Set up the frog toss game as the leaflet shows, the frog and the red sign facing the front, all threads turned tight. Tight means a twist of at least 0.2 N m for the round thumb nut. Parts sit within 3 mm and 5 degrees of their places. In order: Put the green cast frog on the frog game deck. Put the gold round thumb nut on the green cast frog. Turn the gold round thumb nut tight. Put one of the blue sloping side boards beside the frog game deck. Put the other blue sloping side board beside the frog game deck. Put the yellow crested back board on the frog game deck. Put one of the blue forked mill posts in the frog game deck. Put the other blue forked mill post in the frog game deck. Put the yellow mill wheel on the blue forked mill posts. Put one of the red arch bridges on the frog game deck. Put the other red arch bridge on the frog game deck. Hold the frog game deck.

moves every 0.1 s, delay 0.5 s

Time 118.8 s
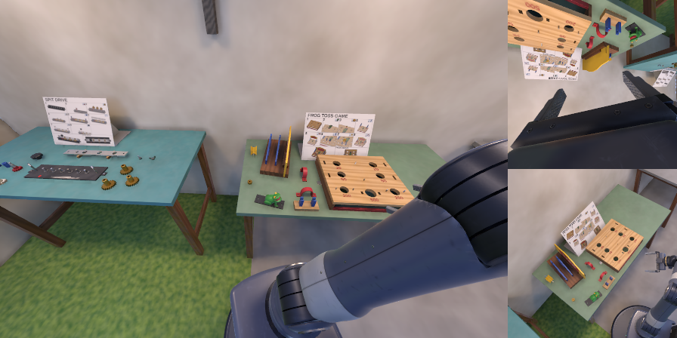C544 R612604326469550581416525452110e559531272 E485544

hold
R499501500
R499506500e500506500
R500512500e500513500
R500517501e500518500
R499522501e501520500
R499525500e502521500
R500524500e502521500
R500521500e501521500
R499520500e499520500
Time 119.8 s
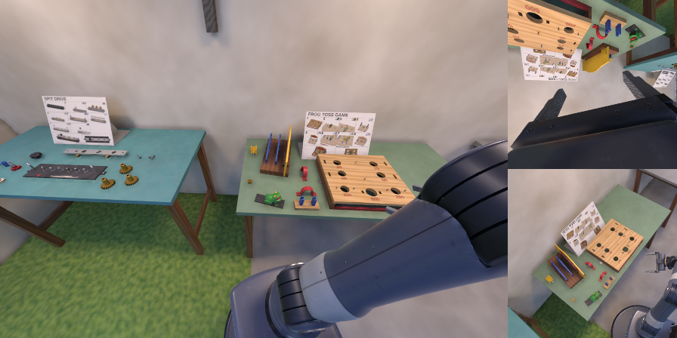C543 R612604325469550581416525452110e559532272 E485544

R499520500e499520500
R500519500e499520500
R500519501e499520500
R499520501e500520500
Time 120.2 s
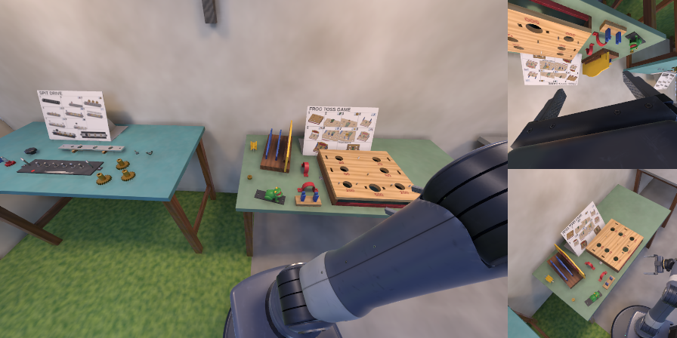C544 R612606326469550581416525452110e560532273 E485544

R499520500e500520500
R500519500e500520500
R500520500e500521500
R499520500e499520500
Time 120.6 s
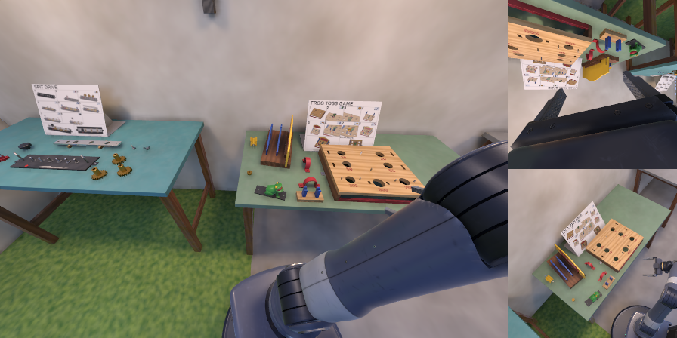C544 R612606325469550581416525452110e560532273 E485544

R499520500e499520500
R500519500e500520500
R500517500e499520500
R500513500e497519500
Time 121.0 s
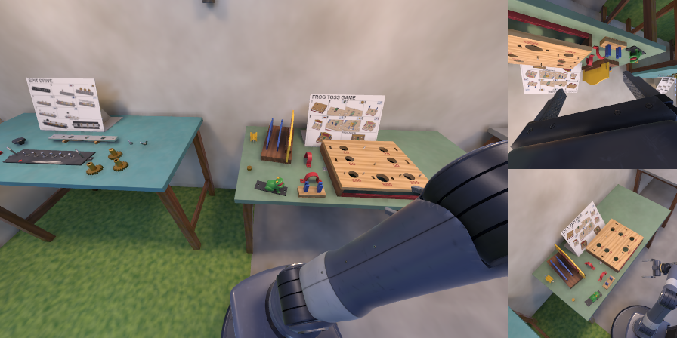C544 R612606326469550581416525452110e560532273 E485544

R499507500e497511500
hold
hold
hold
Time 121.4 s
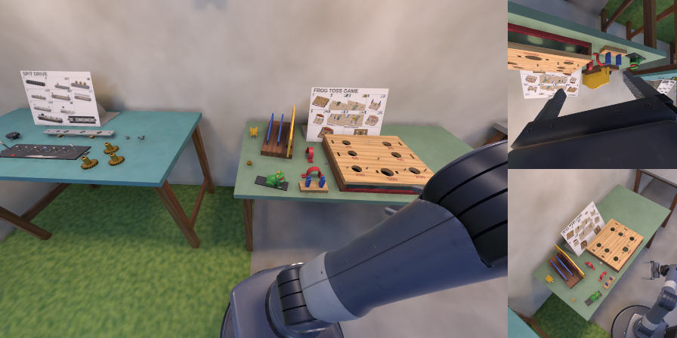C544 R612605325469550581416525452110e560532272 E485544

hold
B501499499
B505494493
R500500501 B513485482
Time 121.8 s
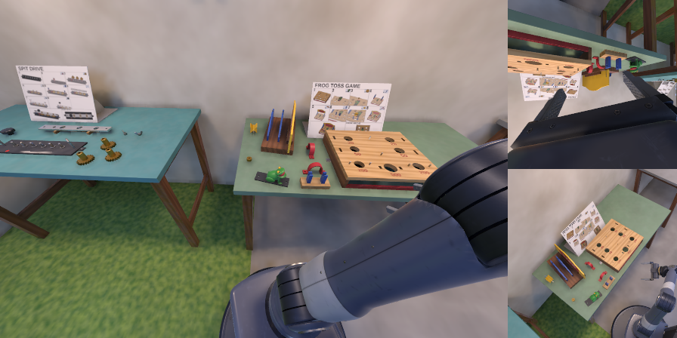C544 R612604325469550581416525452110e559531272 E485544

B522474469
B530464459
B535458452
B537455448
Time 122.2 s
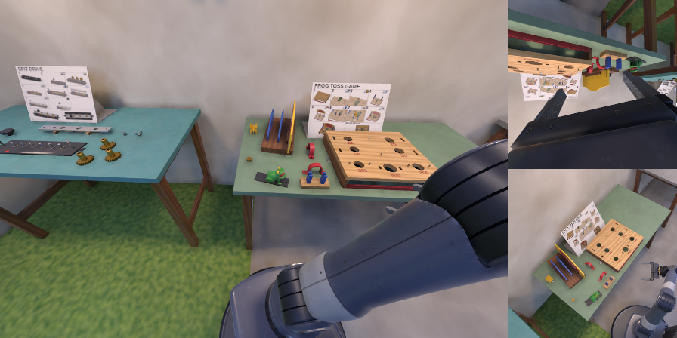C543 R612604326469550581416525452110e559531273 E485544

B537454448
B534458452
B529464458
B523473468
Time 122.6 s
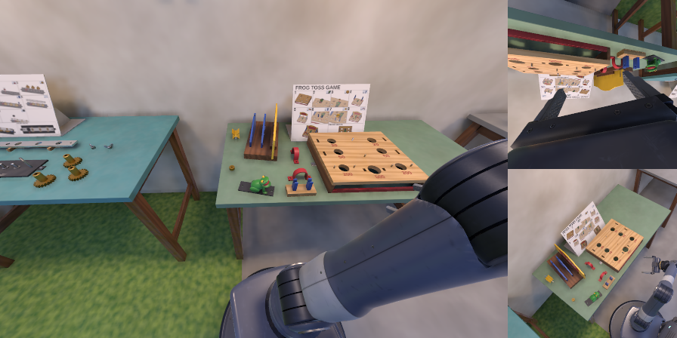C543 R612604326469550581416525452110e559531273 E485544

B514484481
hold
hold
hold
